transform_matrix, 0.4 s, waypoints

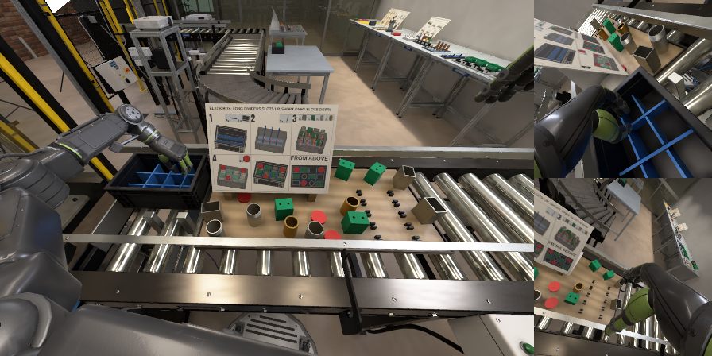R 404 -292 436, 0 0 -100, 100 0 0, 96, tips 15 -12 123, 21 106 124, 4 106 125, -13 107 122, -28 104 102. L 508 416 90, 2 5 -100, -5 100 5, 17, tips 15 -30 124, 24 -63 125, 6 -63 125, -10 -40 66, -22 -39 60. Base. Head 10 47. Camera 102 15 558, 67 12 -73, 17 -98 0
right matrix: 0.001 1.000 -0.002 0.404 1.000 -0.001 0.000 -0.292 0.000 -0.002 -1.000 0.436; gripper: 0.096; thumb: 0.015 -0.012 0.123; index: 0.021 0.106 0.124; middle: 0.004 0.106 0.125; ring: -0.013 0.107 0.122; little: -0.028 0.104 0.102
left matrix: -0.999 -0.046 0.016 0.508 -0.045 0.998 0.048 0.416 -0.019 0.047 -0.999 0.090; gripper: 0.017; thumb: 0.015 -0.030 0.124; index: 0.024 -0.063 0.125; middle: 0.006 -0.063 0.125; ring: -0.010 -0.040 0.066; little: -0.022 -0.039 0.060
base: 0.000 0.000 0.000
head: 0.175 0.819

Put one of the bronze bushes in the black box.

right matrix: 0.001 1.000 -0.001 0.404 1.000 -0.001 0.000 -0.292 0.000 -0.001 -1.000 0.436
left matrix: -0.982 -0.189 0.009 0.473 -0.188 0.981 0.035 0.362 -0.016 0.032 -0.999 0.146; gripper: 0.057; thumb: 0.015 -0.011 0.124; index: 0.024 -0.082 0.125; middle: 0.006 -0.083 0.125; ring: -0.010 -0.040 0.065; little: -0.021 -0.039 0.059
